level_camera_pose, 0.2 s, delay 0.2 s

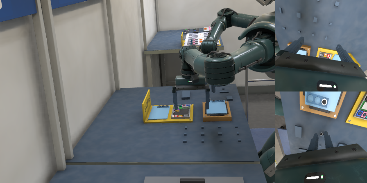R 297 535 1717, 0 100 0, -96 0 -29, 21. L 168 495 1400, 0 100 0, -99 0 15, 110. Base. Camera 592, -2 29 96, 100 9 0
R574634679500600500404500471021 L542624600500600500401500515110 B500500500

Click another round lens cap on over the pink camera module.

R574639683500600500409500459021
